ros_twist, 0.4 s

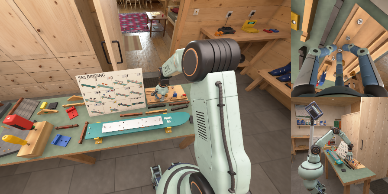R 514 9 41, 0 0 -100, 100 -1 0, 18, tips 0 -17 147, 15 9 147, -15 8 147. Base. Head -9 52. Camera 47 199 678, 61 -9 -78, -15 -99 0

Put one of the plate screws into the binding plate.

twist: {linear: {x: 0.000, y: 0.001, z: -0.006}, angular: {x: 0.00, y: 0.00, z: 0.00}}
gripper: {position: 0.012}
thumb: {thumb_x: 0.000, thumb_y: 0.012, thumb_z: 0.000}
index: {index_x: -0.013, index_y: -0.008, index_z: -0.001}
middle: {middle_x: 0.013, middle_y: -0.008, middle_z: -0.001}
cmd_vel: {linear: {x: 0.000, y: 0.000}, angular: {z: 0.000}}
head: {pan: 0.00, tilt: 0.00}
